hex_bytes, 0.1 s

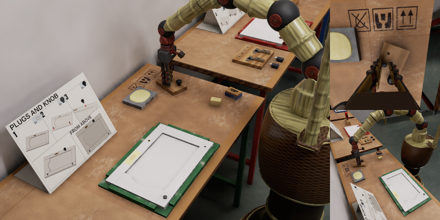R 2 1141 1791, 2 100 -1, 52 0 85, 24. Base. Camera 1189, -1 60 80, 100 1 0

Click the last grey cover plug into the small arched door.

80080080080780A800D17800800800
